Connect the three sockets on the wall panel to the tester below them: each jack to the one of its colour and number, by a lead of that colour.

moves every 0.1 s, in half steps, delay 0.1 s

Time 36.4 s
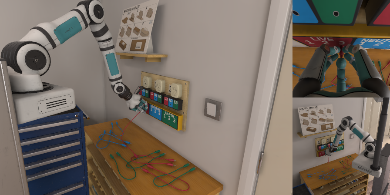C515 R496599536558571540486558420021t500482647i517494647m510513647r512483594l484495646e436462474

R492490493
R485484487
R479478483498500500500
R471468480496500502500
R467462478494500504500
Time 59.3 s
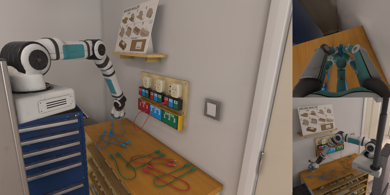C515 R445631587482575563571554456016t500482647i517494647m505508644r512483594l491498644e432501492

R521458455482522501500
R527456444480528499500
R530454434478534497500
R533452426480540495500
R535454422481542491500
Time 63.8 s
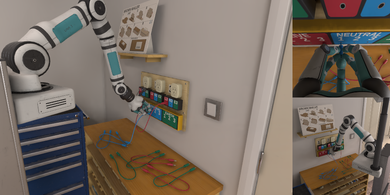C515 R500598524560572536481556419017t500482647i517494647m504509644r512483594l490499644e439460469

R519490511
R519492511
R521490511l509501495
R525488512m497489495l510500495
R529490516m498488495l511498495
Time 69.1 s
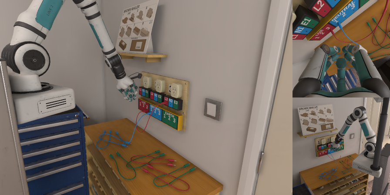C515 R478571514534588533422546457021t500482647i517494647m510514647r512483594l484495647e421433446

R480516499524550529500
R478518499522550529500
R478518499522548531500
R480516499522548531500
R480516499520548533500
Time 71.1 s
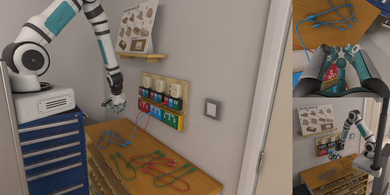C515 R457593521497585552515449585021t500482647i517494647m510514647r512483594l484495647e433445457

R491518509504546540500
R493520508503546542500
R493520510501546542500
R493520512499546542500
R493520512499544542500
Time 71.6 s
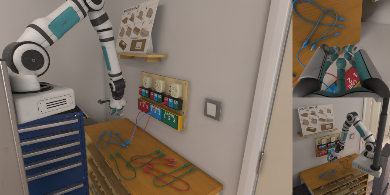C515 R455598524488582556567465565021t500482647i517494647m510514647r512483594l484495647e438451461

R495522510499544544500
R497520510499544544500
R497520510497544544500
R497522512497544544500
R497522512495542544500
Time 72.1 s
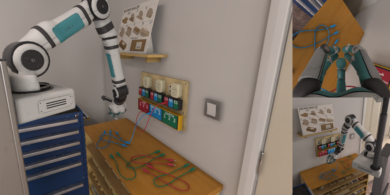C515 R453605529480577561595501530021t500482647i517494647m510514647r512483594l484495647e443459465

R497520512495542544500
R497522510495542546500
R497528510493540547500
R497536510493538545500
R497544510493534543500
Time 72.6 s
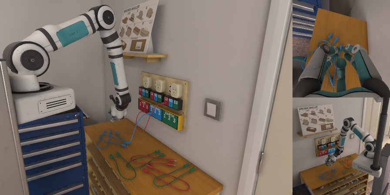C515 R452612533472570565590544491021t500482647i517494647m510514647r512483594l484495647e449469469

R498548506494524530500
R502546504497514516500
R502540502499508508500
R502538500
R506544502
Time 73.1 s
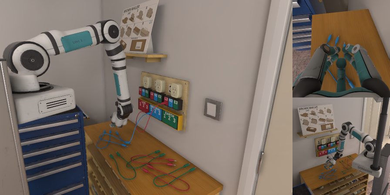C515 R452626535469567567576560475021t500482647i517494647m510514647r512483594l484495647e454485473

R510550503
R512542505
R514530505
R510516503
R506506502
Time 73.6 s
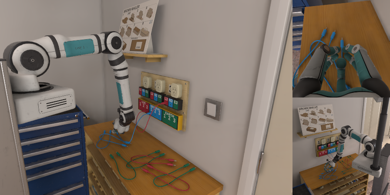C515 R455636537469567567576560475021t500482647i517494647m510514647r512483594l484495647e456495475

R504500500
hold
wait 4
R500498500
hold
hold
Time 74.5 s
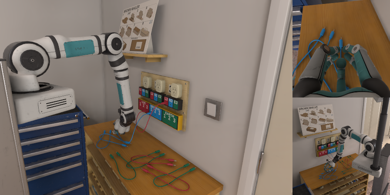C515 R456636537469567567576560475021t500482647i517494647m510514647r512483594l484495647e456496475

hold
R494502506502500500500
R489506517
R484514527504498502500
R482520531
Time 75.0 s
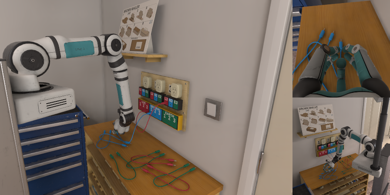C515 R454637540469567568576560476021t500482647i517494647m510514647r512483594l484495647e455497476

R487524523504500502500
R495526510
R498522502
R500516498
R500508496
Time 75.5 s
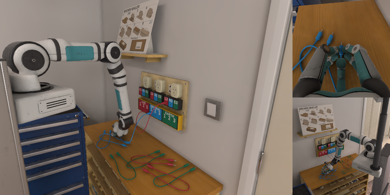C515 R452644545468565569575562477021t500482647i517494647m510514647r512483594l484495647e453505479

Rm499500500
R498502498m497502500l498503500
Rm495504501l496504501
Rm494505501l495505501
Rm494507501l494507502
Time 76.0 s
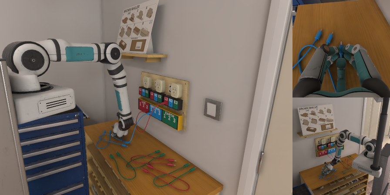C515 R452645545468564570575562477020t500482647i517494647m510511646r512483594l486494646e453507479

Rm494508501l494507502
hold
hold
hold
Rm493490496l511503497
Rm489484489l518506489
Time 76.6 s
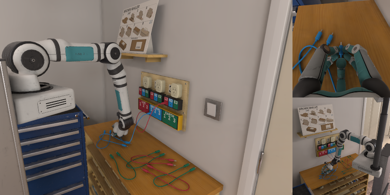C515 R452644545468564570575562478021t500482647i517494647m509513647r512483594l485495647e453506479

Rm491487490l515505490
Rm493493494l508505494
Rm493495495l506507496
hold
Rm494495495l507506495
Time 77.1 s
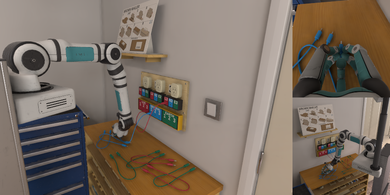C515 R452645545468565569575562477015t500482647i517494647m506506644r512483594l491496644e453507479

hold
hold
R500496498
R500492498
R500490498
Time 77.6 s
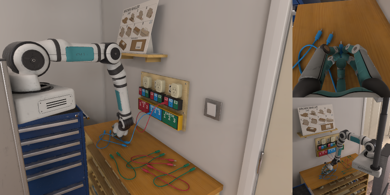C515 R452644545468565569575562477016t500482647i517494647m506506644r512483594l491496644e453506479

R500488496
R500482496
R500476498
R500472498
R500474498
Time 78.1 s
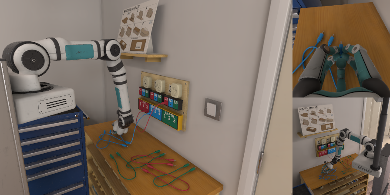C515 R452640545468565569575562477016t500482647i517494647m506506644r512483594l491496644e453503479

R500482498
hold
hold
hold
R498494496
R494488494
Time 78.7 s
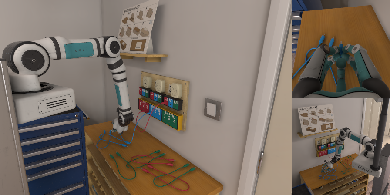C515 R452637544468565569575562477016t500482647i517494647m506506644r512483594l491496644e453499478

R487480491
R483470487
R485460489
R489454491
R494456492
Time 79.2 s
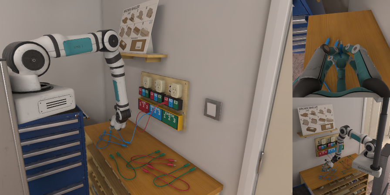C515 R448630542468565569575562477016t500482647i517494647m506506644r512483594l491496644e451492478

R496462496
R498462496500504500500
R500460494500510500500
R501452492500516500500
R503446490500522500500
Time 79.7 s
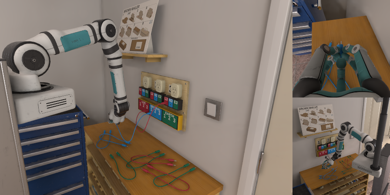C515 R448618541473565571574561472016t500482647i517494647m506506644r512483594l491496644e448479476

R503442488498526498500
R501444484498528496500
R501450486500528494500
R503458488500524494500
R503466490498520496500
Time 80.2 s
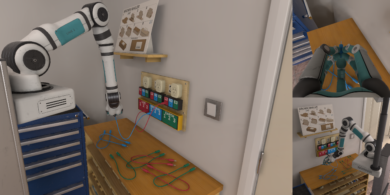C515 R449604538494566575566558453016t500482647i517494647m506506644r512483594l491496644e439463472

R503470490498518496500
R503466490500518496500
R505462490500522494500
R507454490499528492500
R511448487499532492500
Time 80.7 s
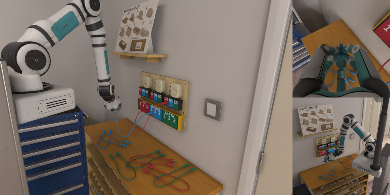C515 R451596536510567573559555441016t500482647i517494647m506506644r512483594l491497644e433456470

R515446489499534492500
R519446491501536492500
R524448495502536494500
R528450496502538496500
R532452498504540498500
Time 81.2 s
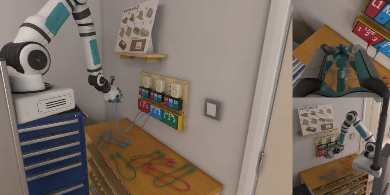C515 R457581534538565566540552425016t500482647i517494647m506506644r512483594l491497644e421444465

R536454500506540500500
R540456501506542502500
R542458503508544505500
R549464507511544509500
R555476513511540509500
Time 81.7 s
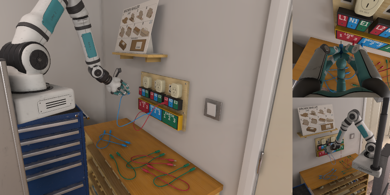C515 R469569536560563549503559419016t500482647i517494647m506506644r512483594l491497644e414439460

R555496517508528507500
R549514519504518506500
R539518516
R525516510502502500500
R514510505
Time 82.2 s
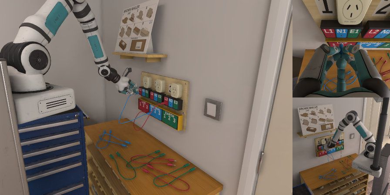C515 R481571541564564541488562422016t500482647i517494647m506506644r512483594l491497644e418443464

R508506499
hold
R502498498
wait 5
R502498496
hold
hold
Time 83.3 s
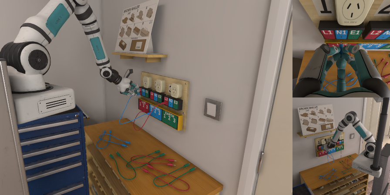C515 R482572541565564542489562422016t500482647i517494647m506506644r512483594l491497644e420445466

hold
R504498498500502502500
R508500499498502504500
R512500501
R512500503
R510500503
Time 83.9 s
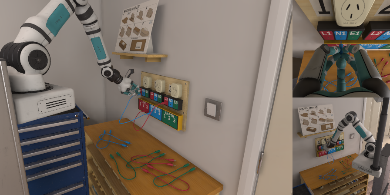C515 R484573542564565541487561422016t500482647i517494647m506506644r512483594l491497644e421446466

R510498503
R510496501
R508496501
R508496501
R508494501
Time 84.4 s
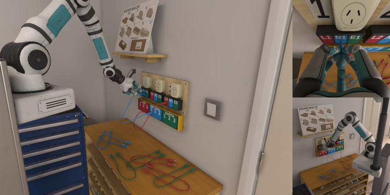C515 R486573544564566541487561422016t500482647i517494647m506506644r512483594l491497644e422447467

hold
hold
hold
R510496503
R516492507
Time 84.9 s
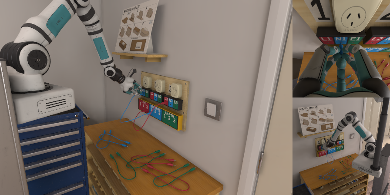C515 R487572544564566541487561422016t500482647i517494647m505507644r512483594l491498644e422447467

R516492507
R518490507
R521490511l509501495
R525490512m497490495
R529490514m498488494l511498495
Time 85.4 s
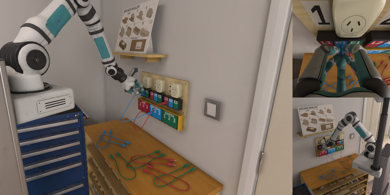C515 R489571545563566540487561422018t500482647i517494647m503511644r512483594l488502644e423447467

R529490514m497489495l511500495
R527494512
R523498511502502498500
R514504505
R504504500
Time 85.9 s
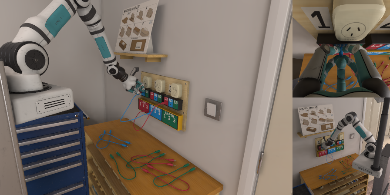C515 R490570546563567540486560421019t500482647i517494647m500514644r512483594l486505645e424448467

R498504496
R496502494
R498498494m496491495l510502495
R500496496m495493496l509504495
Rl509505495
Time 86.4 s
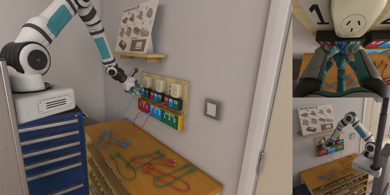C515 R489572545563566540486561422016t500482647i517494647m504508644r512483594l489499645e423447467

Rm495494495
Rm505507501l494498500
Rl491497500
Rm506507500
Rm505505500l494497501
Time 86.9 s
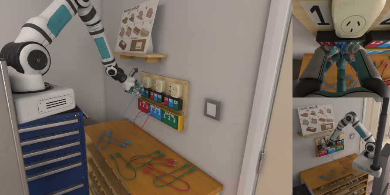C515 R489571545564566540486561422020t500482647i517494647m507513645r512483594l484498645e423447467

Rm502501501l500498501
Rm500499502l503499501
hold
Rm500498501
Rl502500500
